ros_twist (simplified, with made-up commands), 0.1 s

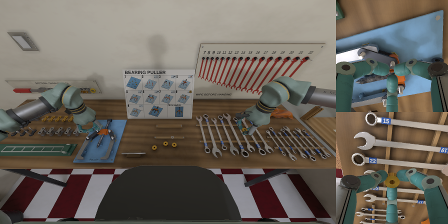R 440 -382 101, 0 0 -100, 92 -40 0, 19, tips 0 -17 146, 15 9 146, -16 9 146. L 474 399 57, 0 1 -100, 96 26 1, 10, tips 0 12 133, 12 -7 133, -11 -6 133. Base. Head 0 46. Camera 120 0 567, 69 0 -73, 0 -100 0

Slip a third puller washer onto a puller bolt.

right_twist: {linear: {x: 0.000, y: 0.000, z: 0.000}, angular: {x: 0.00, y: 0.00, z: 0.00}}
right_gripper: {position: 0.004}
right_thumb: {thumb_x: 0.000, thumb_y: 0.000, thumb_z: 0.000}
right_index: {index_x: 0.000, index_y: 0.000, index_z: 0.000}
right_middle: {middle_x: 0.000, middle_y: 0.000, middle_z: 0.000}
left_twist: {linear: {x: 0.003, y: -0.003, z: -0.019}, angular: {x: 0.00, y: 0.00, z: 0.00}}
left_gripper: {position: 0.000}
left_thumb: {thumb_x: 0.000, thumb_y: 0.000, thumb_z: 0.000}
left_index: {index_x: 0.000, index_y: 0.000, index_z: 0.000}
left_middle: {middle_x: 0.000, middle_y: 0.000, middle_z: 0.000}
cmd_vel: {linear: {x: 0.000, y: 0.000}, angular: {z: 0.00}}
head: {pan: 0.00, tilt: 0.00}
